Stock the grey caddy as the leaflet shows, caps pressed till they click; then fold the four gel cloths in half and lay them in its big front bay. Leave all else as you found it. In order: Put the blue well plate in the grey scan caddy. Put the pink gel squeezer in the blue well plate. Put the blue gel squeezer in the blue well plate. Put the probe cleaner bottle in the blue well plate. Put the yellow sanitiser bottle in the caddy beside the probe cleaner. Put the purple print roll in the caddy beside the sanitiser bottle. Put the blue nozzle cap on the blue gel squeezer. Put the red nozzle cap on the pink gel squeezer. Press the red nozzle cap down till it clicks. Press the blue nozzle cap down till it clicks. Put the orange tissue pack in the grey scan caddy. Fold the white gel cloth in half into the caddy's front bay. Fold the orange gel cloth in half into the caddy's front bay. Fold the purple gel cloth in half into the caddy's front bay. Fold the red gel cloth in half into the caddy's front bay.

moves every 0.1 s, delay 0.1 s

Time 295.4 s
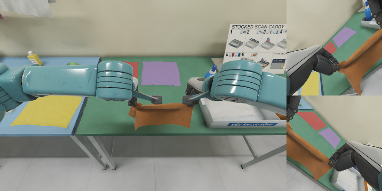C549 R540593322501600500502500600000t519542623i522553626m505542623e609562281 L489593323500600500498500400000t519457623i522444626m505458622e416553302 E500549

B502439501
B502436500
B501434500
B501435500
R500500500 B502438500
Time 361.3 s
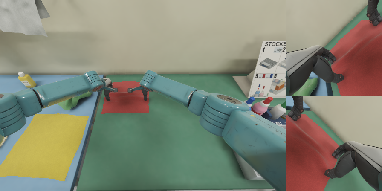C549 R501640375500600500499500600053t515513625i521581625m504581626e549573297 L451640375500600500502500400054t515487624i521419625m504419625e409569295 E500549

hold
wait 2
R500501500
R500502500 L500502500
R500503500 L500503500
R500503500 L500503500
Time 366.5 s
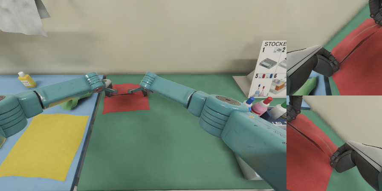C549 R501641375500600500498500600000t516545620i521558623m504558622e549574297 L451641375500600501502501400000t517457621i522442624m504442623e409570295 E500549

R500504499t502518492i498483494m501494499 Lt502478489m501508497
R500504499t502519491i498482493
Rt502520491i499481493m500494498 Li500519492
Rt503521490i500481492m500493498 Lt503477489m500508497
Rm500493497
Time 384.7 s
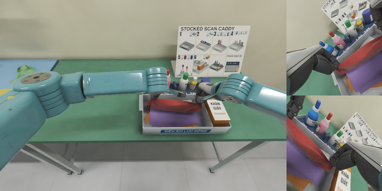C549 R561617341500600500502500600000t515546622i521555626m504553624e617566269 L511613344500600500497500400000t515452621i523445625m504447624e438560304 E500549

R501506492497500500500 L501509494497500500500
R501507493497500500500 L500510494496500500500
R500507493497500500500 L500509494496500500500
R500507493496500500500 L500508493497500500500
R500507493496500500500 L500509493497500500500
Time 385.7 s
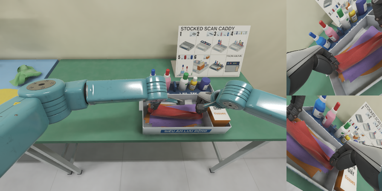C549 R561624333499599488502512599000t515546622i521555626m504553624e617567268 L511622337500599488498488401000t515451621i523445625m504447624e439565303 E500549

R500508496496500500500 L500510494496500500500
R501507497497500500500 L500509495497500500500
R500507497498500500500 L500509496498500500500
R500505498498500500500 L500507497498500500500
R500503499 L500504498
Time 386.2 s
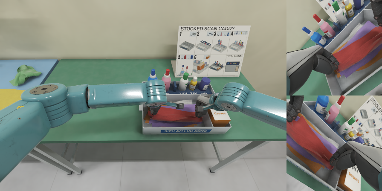C549 R561628331499598483502517598000t515546622i521555626m504553624e617568268 L511628334500598482498482402000t515451621i523445625m504447624e439567301 E500549

R500501499
hold
R500500500 L500500500
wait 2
R500497502501499500500 L500497502501501501500
R500494505 L500494504502501501500
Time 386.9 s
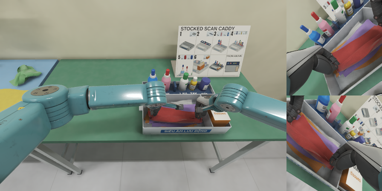C549 R561629331499598482502518598000t515546622i521555626m504553624e616568268 L511629334500598481498481402000t515451621i523445625m504447624e439568301 E500549

R500490507503500500500 L500490506503500500500
R500488509504500500500 L500488507504500500500
R500488509505500500500 L499487508505500500500e499490503
R500488509505500500500 L500487508505500500500
R500488509505500500500 L500486508504500500500
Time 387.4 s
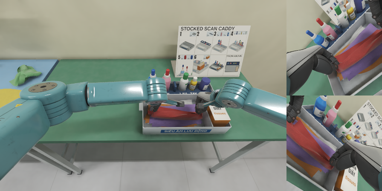C549 R561624335500599487502513599000t515546622i521555626m504553624e617567268 L511624337499599487497487401000t515451621i523445625m504447624e439565302 E500549

R500488509504500500500 L500486508504500500500
R501488509504500500500 L500485508505500500500
R501488509504500500500 L501485507505500500500
R501489508504500500500 L501484507504500500500
R500489508504500500500 L501484507504500500500
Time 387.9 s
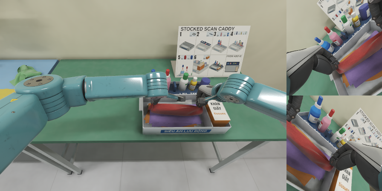C549 R561618340500600496502504600000t515546622i521555626m504553624e617566269 L511615342500600497498497400000t515452621i523445625m504447624e439561304 E500549

R501490508504500500500 L501483507504500500500
R501490509504500500500 L501483506504500500500
R501490508504500500500 L501483506504500500500
R500489508504500500500 L502483506504500500500
R500490508505500500500 L502484507504500500500e501488503
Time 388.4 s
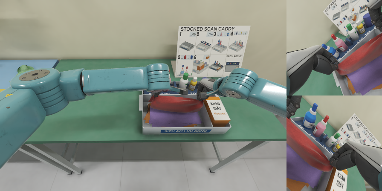C549 R562613344500600502502498600000t515546622i521555626m504553624e617565270 L512607346500600503498503400000t515452621i523445625m504447624e439558305 E500549

R501491509505500500500e500495503 L502484507504500500500
R501492511504500500500 L501485508504500500500
R501493512504500500500 L501487509504500500500
R500496514505500500500 L501491511505500500500
R501498516505500499500 L502495512505500500500
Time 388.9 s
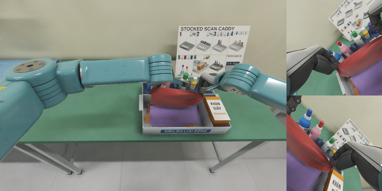C549 R562608350500599510502490599000t515545622i520555626m504553624e617563271 L513599350500599510498510401000t515452621i523445625m504447624e440553306 E500549

R501501517505500500500 L502498512505500500500
R500501517505500500500 L501499512505500500500
R500503517505500500500 L501500512505500500500
R500504517505500500500 L501501512505500500500
R501507515504500500500 L501504512504500500500
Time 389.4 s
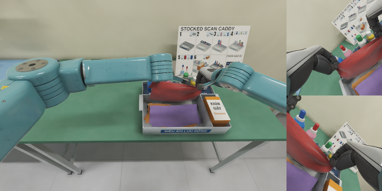C549 R562608359500598519502481598000t515545622i520555626m504553624e614565274 L513598357500598519497519402000t515452621i523445625m504447624e441552306 E500549

R500510513503500500500 L501507510503500500500
R500513507 L501510505
R500514500500500500500 L500513500500500499500
R500510493498500500500 L499512494498500499500
R499505488496500500500 L498509490496500500500
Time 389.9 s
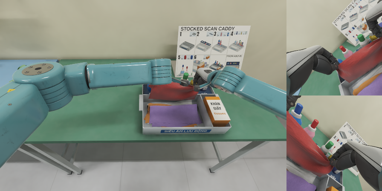C549 R563613364500597523502477597000t515546622i520555626m504553624e611568275 L514602360500597523498523403000t515452621i523445625m504447624e442555305 E500549

R499501485495500500500m501490495 L498507489495500500500
R499501485495500500500 L497508489495500500500
R499503486495500500500 L497509489495500500500e497500500
R499505487494500500500 L497511490494500501500
R498507488494500500500 L497512492494500500500
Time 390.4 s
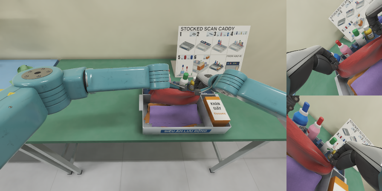C549 R562615357500599515502485599000t515548621i520554625m503554625e613568273 L513607355500599515497515401000t515452621i523445625m504447624e440557305 E500549

R498508489494500500500 L497514493494500500500
R498509490495500500500 L498515494495500500500
R499510490495500500500 L499515494495500500500
R500510490495500500500 L499515493495500500500
R500510490495500500500 L499515492496500500500
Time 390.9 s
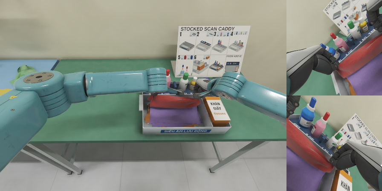C549 R561620351500600505502495600000t515548621i520554625m503554625e613568272 L511614351500600505497505400000t515452621i523445625m504447624e440560304 E500549

R500510490496500500500 L499515492496500500500
R500511490496500500500e502499499 L500514492496500500500
R500511490496500500500 L500515492496500500500
R500510491496500500500 L500515492496500501500
R500511490496500500500 L499514492496500501500
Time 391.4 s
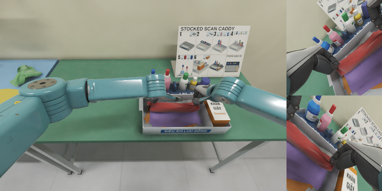C549 R561625345500600497502503600000t515548621i520554625m503554625e614569271 L511622346500600497497497400000t515452621i523445625m504447624e440564303 E500549

R500510490496500500500 L500513492496500500500
R500506494 L500508495
R500502498 L500503498
hold
hold
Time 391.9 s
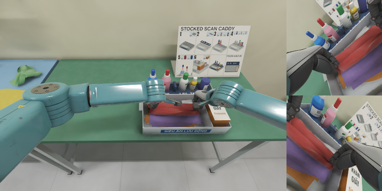C549 R561629341500600492502508600000t515548621i520554625m503554625e614569270 L511627343500600492497492400000t515451621i523445625m504447624e440567302 E500549

hold
R500503497499500500500 L500504498499500500500e502498501
R500506494498500500500 L500508495498500500500
R500507494498500500500 L500508495498500500500
R500505496498500500500 L500506496498500500500
R500503498 L500503498
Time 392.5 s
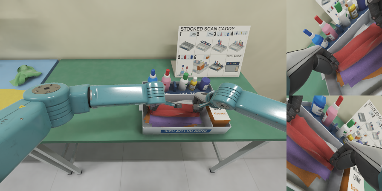C549 R561631339500600490502510600000t515548621i520554625m503554625e614570270 L511630341500600490497490400000t515451621i523445625m504447624e440567302 E500549

R500501499 L500501499
hold
hold
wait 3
R500501498 L500501499499500500500
R500502497499501501500 L500502498
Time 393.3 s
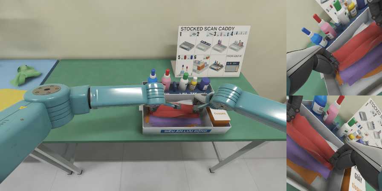C549 R561632339500599489502511599000t515548621i520554625m503554625e614570270 L511630341499599489497489401000t515451621i523445625m504447624e440568301 E500549

R500503496 L500503497498500500500
R500503496498500500500 L500503496
R500503495 L500503497498500500500
R499503495498500500500 L500503497498500500500
R500503495498500500500 L500503497498500500500
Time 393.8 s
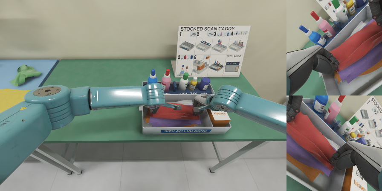C549 R561633336499599486502514599000t515548621i520554625m503554625e614570269 L511632339500599486497486401000t515451621i523445625m504447624e440569301 E500549

R500503495498500500500 L500503496498500500500
R500503495498500500500 L500503496498500500500
R500503496498500500500 L500503497
R500502497 L500503498499500501500
R500501498499500500500
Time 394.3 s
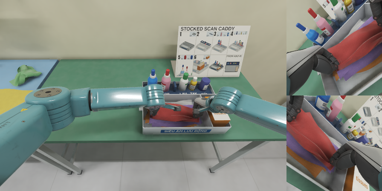C549 R561635334499599483502517599000t515548621i520554625m503554625e615571269 L511633337500599483497483401000t515451621i523445625m504447624e440569301 E500549

hold
hold
hold
R500499501502500500500 L500499500502499499500
R500498502505500499500 L500498500505499499500
R500497504508500499500 L500498499507500499500
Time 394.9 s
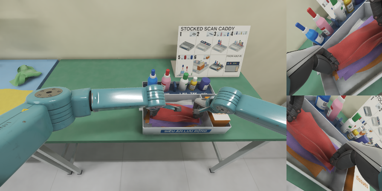C549 R561635334499599484502516599000t515548621i520554625m503554625e615571268 L511634337500599484498484401000t515451621i523445625m504447624e440569301 E500549

R500496505510500500500 L500498499509500500500
R500497504510500500500 L500498500510500500500
R501497504510500500500 L500498500510500500500
R500497504511500500500 L500499500510500500500
R500498504511500500500 L500500499510500500500
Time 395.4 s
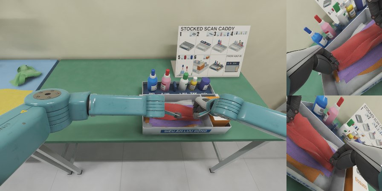C549 R561633336500600500502500600000t515548621i520554625m503554625e616572265 L511632337501600500498500400000t515452621i523445625m504447624e438571300 E500549

R499499504511500500500 L500500499511500500500
R500500504510500500500 L500500499511500500500e500501499
R500501503509500500500 L500500500510500500500
R500501502508500500500 L500500500508500500500t504477487
R500501501507500500500 L500501499506500500500
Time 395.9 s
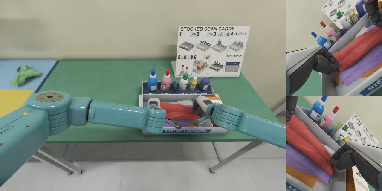C549 R561633339500598519503481598000t515548621i520554625m503554625e617574261 L511632338501598519498519402000t515452621i523445625m504447624e438572299 E500549

R500500501505500500500 L500500499504500500500
L500500499502500500500
L500500500
hold
hold
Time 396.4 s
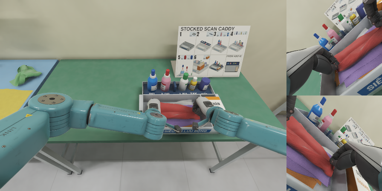C549 R561633340500597526502474596000t515548621i520554625m503554625e617576260 L511632338501597525498525403000t515452621i523445625m504447624e439573299 E500549

R500497500499500499500 L500496501
R500492501497500499500 L500492502498500500500
R500488502496500500500e503490507 L500487504497500500500
R501485502496500500500 L500484505496500501500
R501484501496500500500 L500482505496500501500
R500483501496500500500 L501482505496500500500
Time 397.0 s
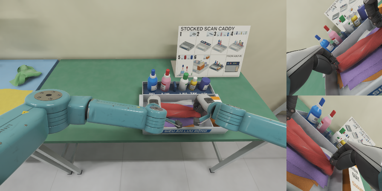C549 R561628340501598521502479598000t515548621i520554625m503554625e618572262 L511627339501598522498522402000t515452621i523445625m504447624e438570300 E500549

R500484502496500500500 L501483505497500500500e499487505
R501485503496500500500 L501482505497500500500
R501485504 L501482505497500500500
R501486504498500500500 L501481506498500500500
R501487506 L501481507
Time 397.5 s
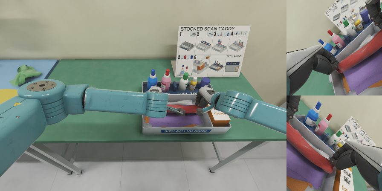C549 R561620341501599515502485599000t515548621i520554625m503554625e618568264 L511618341500599515498515401000t515452621i523445625m504447624e438565303 E500549

R501488507 L501481508
R501488508 L501482508
R501488508501500500500 L502481507
R501488508 L502481507e502487504
R501489508 L502481508501500500500e502485504
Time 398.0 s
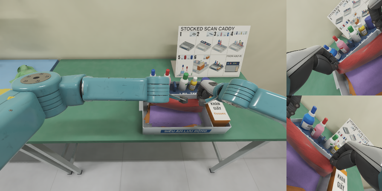C549 R562613345501599515502485599000t515548621i520554625m503554625e618566267 L512608345500599515498515401000t515452621i523445625m504447624e438560304 E500549

R501490509501500500500 L501482510e502487503
R500491511 L501484510501500500500e502490502
R500494514502500500500 L501488511502500500500e502494501
R501496517503500500500 L502491513503500500500
R501498518503500500500 L502494514503500500500
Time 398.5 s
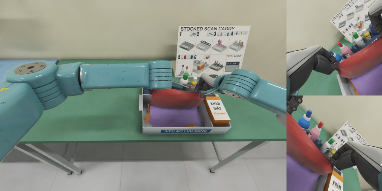C549 R562608350501599516502484599000t515548621i520554625m503554625e617565270 L513599350500599517498517401000t515452621i523445625m504447624e439554306 E500549

R500500518503500500500 L501497513503500500500
R501502518503500500500 L501499513503500500500
R500504519503500500500 L501501513503500500500
R501506518503500500500 L501503513503500500500
R500509515503500500500e494503506 L501506511503500500500
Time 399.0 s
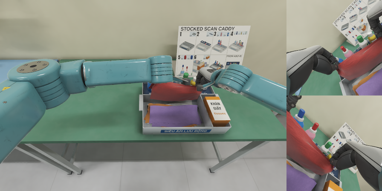C549 R563609360501598521502479598000t515548621i520554625m503554625e613567273 L514598358500598522498522402000t515452621i523445625m504447624e441553306 E500549

R500513509 L501510507
R500515503 L501513502
R500512494499500500500 L499512495499500499500
R499507487498500500500 L498511489498500499500
R499503484498500500500 L497509486498500500500
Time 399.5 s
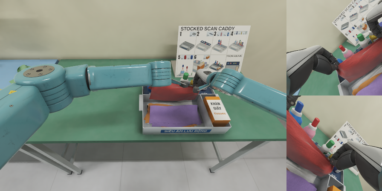C549 R563615364501597523502477597000t515548621i520554625m503554625e611569274 L514603360501597523498523403000t515452621i523445625m504447624e442556305 E500549

R499503483497500500500 L497509487498500500500
R499505484497500500500 L497512489497500500500e496503499
R498507486497500500500 L497514490496500500500
R498508487496500500500 L497515491496500500500
R499509488496500500500 L497516492496500500500
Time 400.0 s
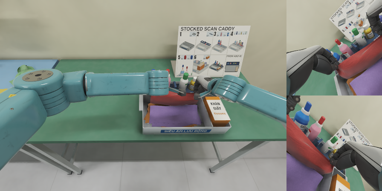C549 R562617355501598519502481598000t515548621i520554625m503554625e614569271 L512609354501598519498519402000t515452621i523445625m504447624e440559304 E500549

R499510489497500500500 L498516492497500500500
R499510489497500500500 L498516491498500500500
R500510488497500500500 L499516491498500500500
R500510488497500500500 L499516491497500500500
R500511488 L500516491
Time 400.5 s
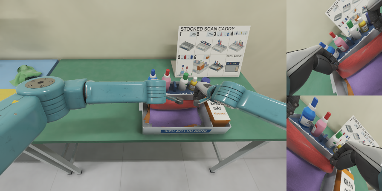C549 R561622349501599513502487599000t515548621i520554625m503554625e615570269 L511617349501599513498513401000t515452621i523445625m504447624e438564303 E500549

R500510489498500500500 L499515490498500501500
R500510488497500500500 L499515490498500501500e500505498
R500510488 L500514490498500500500e500504499
R500509489498500500500 L500513490498500500500
R500508490 L500511491498500500500
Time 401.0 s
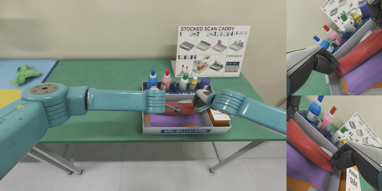C549 R561628342501600509502491600000t515548621i520554625m503554625e616571266 L511625343500600510498510400000t515452621i523445625m504447624e438567302 E500549

R499506493499500500500 L500508494498500500500
R499504495 L500506496
R500502497 L500503498
hold
hold
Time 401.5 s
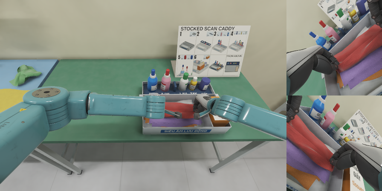C549 R561630339501600507502493600000t515548621i520554625m503554625e616572264 L511629340500600507498507400000t515452621i523445625m504447624e438569301 E500549

hold
Rt503520489i499481490m502491495 Lt504481490i497519491m500508496
Rt502507497i500491496m501497498 Lt502494496i497510495m500502498
Rt500491502i500502499m501504500 Lt501509502i500499499m500495500
Rt499485503i499506500m500506500 Lt502515503i502495500m501492501
Rt499484503 Lt502517505m500492502
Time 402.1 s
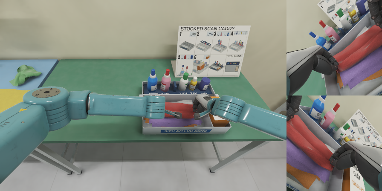C549 R561630339501600507502493600000t516547621i522555625m504556625e617572264 L511629340500600507498507400000t514452620i521444625m504446624e438569301 E500549

Rt500491502 Lm500496501
Lt500503501m500499501
Rt500501500 Lm500501500
Rt500496500i500505500m500505500 Lt500503499i500495500m500496500
L500499499
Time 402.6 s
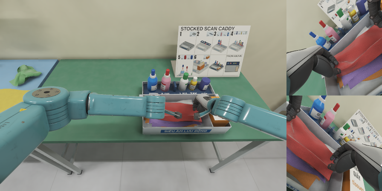C549 R561630339501600507502493600012t515533625i521560625m504561625e616572264 L511629340500600507498507400014t515468625i521440625m504439626e438569301 E500549

R500499499499500500500i500504500 L500499498
R500499497498500500500 L500499498499500500500t500502500
R500498496497500500500 L500499496497500500500
R500498494496500500500e502494502 L500499494496500500500
R500499493496500500500 L500499493495500500500
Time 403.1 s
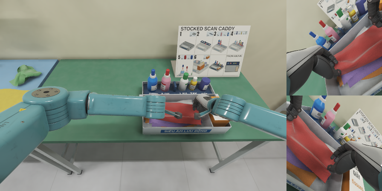C549 R561630337500600505502495600021t515529625i521565625m504565625e617572264 L511629339500600505498505400022t515471624i521435625m504435626e438569301 E500549

R500500491495500500500 L499499491495500500500
R500500490495500500500 L499500490495500500500
R500499490495500500500 L500499490495500500500
R499498491495500500500 L501498491495500500500
R499495492495500500500 L500496492496500500500
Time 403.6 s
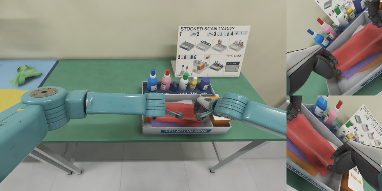C549 R561630332500600496502504600022t515529625i521565625m504566625e618570265 L511628334500600496498496400022t515472624i521435625m504435626e437569301 E500549

R500492494 L500493493496500500500
R500489496 L500489496
R500486497t500499500i500501500m500501500 L500485498500500500500t500501500i500499500m500499500
R500482499501500500500 L500482499502500500500e499489504
R501480500502500500500t500498500i500502500m500502500 L500480500503500500500t500502500i500498500m500498500
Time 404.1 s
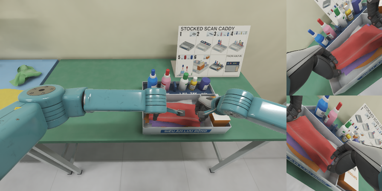C549 R561625329500600492502508600022t515528625i521565625m504566625e619567265 L511624331500600492498492400022t515472624i521435625m504434626e437568301 E500549

R500481501503500500500 L499482501504500501500
R500487501503500500500 L500487501503500500500
L500494501
hold
hold
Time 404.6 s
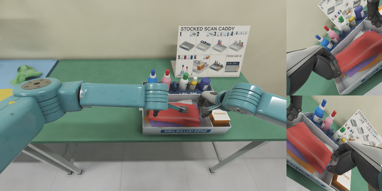C549 R561617330500600496502504600026t515527625i521567625m504568625e620565264 L511616331500600496498496400026t515474624i521433625m504433626e436564303 E500549

R501495499501500500500t500497500i500502500m500502500 L497493498501500500500t500503500i500497500m500497500
R502489497 L493485495
R504482495501500500500t500492500i500508500m500507500 L489477493501500501500t500508500i500493500m500492500
R506478494501500500500t500498500i500502500m500502500 L486474492502500501500t500502500i500498500m500498500
R508478493502500500500t500494500i500506500m500506500 L481474491t500506500i500494500m500494500e482486502
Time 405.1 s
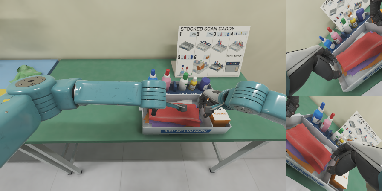C549 R562613329500600497502503600033t515523625i521570625m504571625e622563263 L508611330500600498497498400034t515477624i521429625m504428626e434562304 E500549

R509479493t500498500i500502500m500502500 L477477490501500500500t500502500i500498500m500498500e478487501
R511480492501500500500t500493500i500507500m500507500 L473482490t500508500i500493500m500493500e475490499
R514482492t500498500i500501500m500501500 L470486491t500502500i500499500m500499500
R517484491t500494500i500506500m500506500 L468489491t500506500i500494500m500494500
R519486491t500498500i500502500m500501500 L468492491t500502500i500498500m500499500
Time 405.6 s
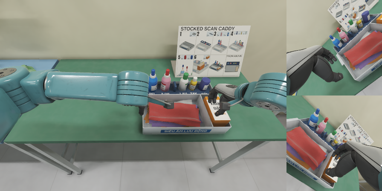C549 R567602325500600500502500600046t515516625i521577625m504578625e626555257 L495599325500600500498500400048t515484624i522422625m504422626e421556303 E500549

R520488491501500500500t501493500i500507500m500507500 L468493491t500507500i500493500m500493500
R520490491t501498500i500501500m501502500 L468493491t501502500i500499500m500499500
R521491491t500494500i500506500m501506500 L468492491t501506500i500494500m500494500e469492487
R521491491t500498500i500502500m500502500 L467492491t500502500i500498500m500498500e468490485
R521492491t500493500i500507500m500507500 L467492491t500507500i500493500m500493500
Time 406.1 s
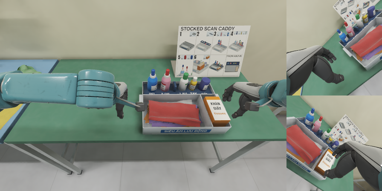C549 R578596320500600501502499600057t515511625i521583625m504583625e631546245 L478595320500600500497500400059t515490624i522416625m504416626e404554298 E500549

R521492491t500498500i500502500m500502500 L468492491t500502500i500498500m500498500
R522491491t500493500i500507500m500506500 L468492491t500507500i499494500m500494500
R522491491t500497500i500503500m500503500 L468493491t500503500i499498500m500498500
R519492492t500492500i500507500m500508500 L472494492t500507500i500493500m500493500
R515494493t500492500i500508500m500508500 L481495496t500508500i500492500m500492500
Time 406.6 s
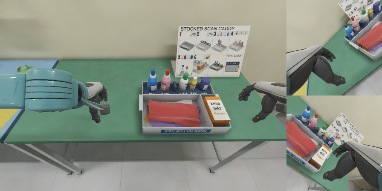C549 R589591315500600501502499600072t515503625i522591626m504591625e633536232 L461591315500600500497500400073t515497625i521409626m504409626e387550287 E500549

R509497496 L491498499
hold
hold
hold
hold
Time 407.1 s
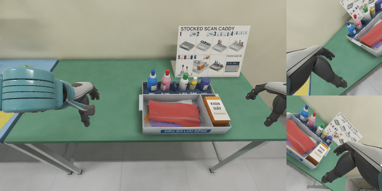C549 R593590313500600501502499600088t515495625i522599625m504598626e633532227 L455590314500600500497500400089t515505624i521401626m504401626e382549282 E500549

hold
hold
hold
hold
hold
